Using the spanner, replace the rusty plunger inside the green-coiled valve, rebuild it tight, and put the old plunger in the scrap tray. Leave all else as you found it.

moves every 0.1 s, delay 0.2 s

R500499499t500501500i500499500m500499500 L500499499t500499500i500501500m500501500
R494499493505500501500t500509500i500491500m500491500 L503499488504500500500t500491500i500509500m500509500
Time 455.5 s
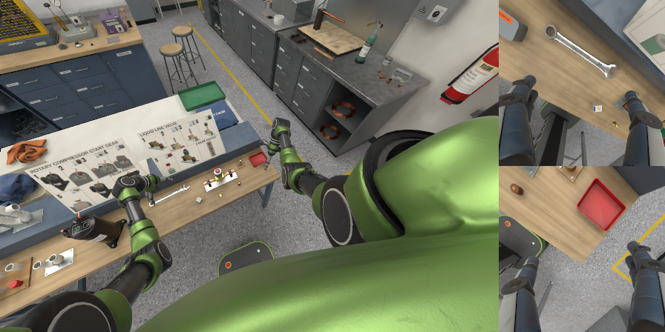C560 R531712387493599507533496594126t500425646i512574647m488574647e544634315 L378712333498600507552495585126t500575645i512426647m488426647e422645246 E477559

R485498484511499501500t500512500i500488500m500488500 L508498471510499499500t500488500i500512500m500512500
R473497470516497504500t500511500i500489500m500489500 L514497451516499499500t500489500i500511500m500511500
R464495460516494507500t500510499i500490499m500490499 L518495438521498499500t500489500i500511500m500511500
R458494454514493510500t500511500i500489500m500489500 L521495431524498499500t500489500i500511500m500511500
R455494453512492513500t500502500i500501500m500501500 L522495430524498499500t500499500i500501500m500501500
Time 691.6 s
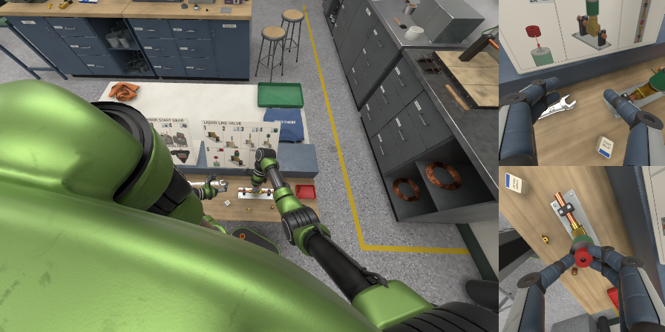C564 R510718326500600500543500590018t500482644i512517646m488517646e540636263 L458717334538558572589500454065t500542645i512459647m488460646e476647247 E529563

R501498499501545499500t500517493i500485495m500485495
R501498499500562500500i500486495
R501498499500570501500m500486495
R501498499500572501500t500516494i500487495m500487495
R501498499500573501500t500515494i500488495m500488495
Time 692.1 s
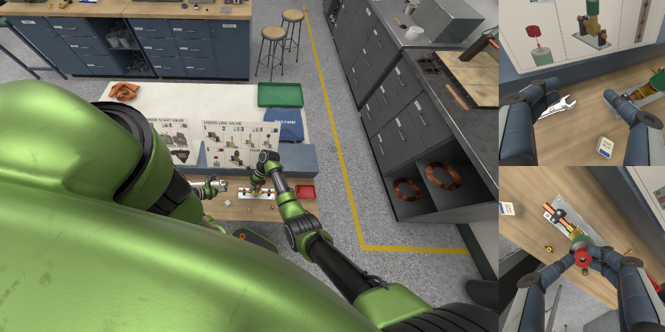C564 R510718327501600501575499566018t500481644i512516646m488517646e543640256 L458717334538558572589500454065t500542645i512459647m488460646e477647247 E529563

R501498499501573501500t500514495i500489496
R500498499501572501500
R501498499502570501500m500489496
R500498499502566501500t500512495i500491496m500490496
R500498499502549501500t500506498i500496498m500496498
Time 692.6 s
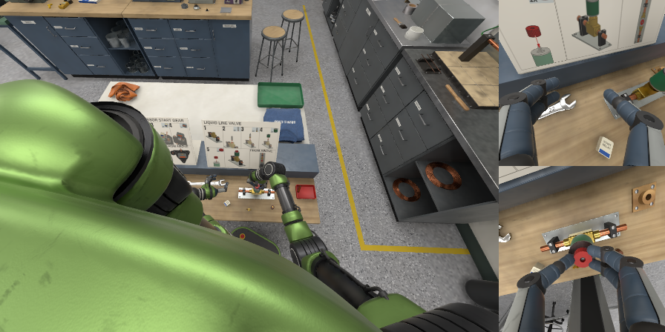C564 R511718327501600499595498469018t500481645i512516646m488516646e547647239 L458717334538558572589500454065t500542645i512459647m488460646e477647247 E529563

Rt500499500i500501500m500501500
R499498499501497501500t500498500i500502500m500502500
R499498499501469500500t500497500i500503500m500502500
R499499498501449500500t500497500i500504500m500503500
R499499499501438500500t500495500i500506500m500506500
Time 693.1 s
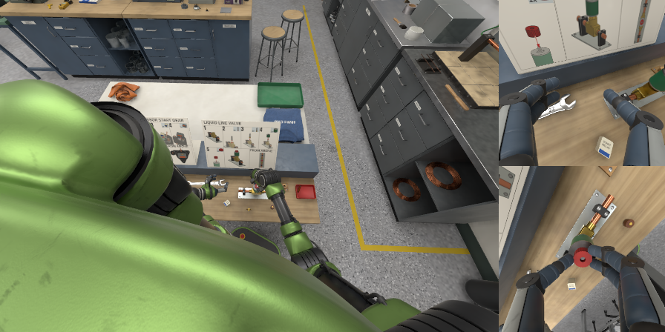C564 R510717327500600500562500421022t500479645i512518646m488518647e548649232 L458717334538558572589500454065t500542645i512459647m488460646e476647248 E529563

R499499499500432501500t500497500
R499498500500429501500t500498501
R499498499500428501500
R500498498500428501500m500501500
R500499497499429500500t500505500i500495500m500495500
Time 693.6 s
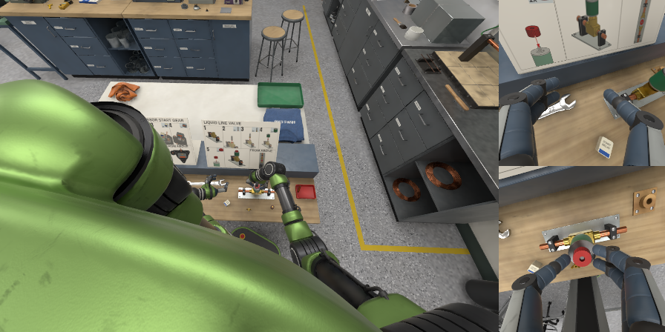C564 R510717327501600500600499495033t500474645i512524646m488524647e547646243 L458717334538558572589500454065t500542645i512459647m488460646e476647248 E529563

R501499497499429500500
R501498497498439500500t500506500m500495500
R501498498498460500500t500505500i500495500m500495500
Rt500507498i500495499m500495499
Rt500515494i500489496m500488496
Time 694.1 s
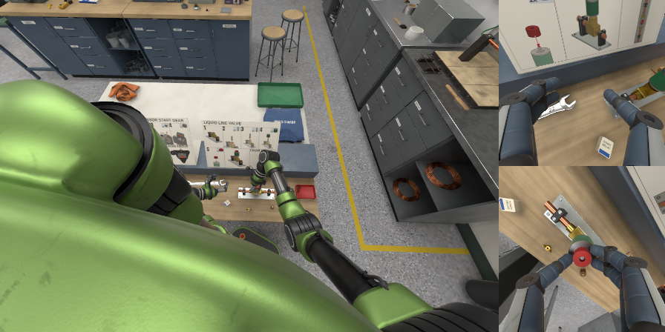C564 R510717327499600502558499582024t500479646i512520646m488520647e542638259 L458717334538558572589500454065t500542645i512459647m488460646e476647247 E529563

Rt500515493i500489496m500488495
Rt500513495i500491497m500489496
R500498499500503499500t500510496i500493498m500491497
R500499499500521499500t500510497
R500499500501543500500
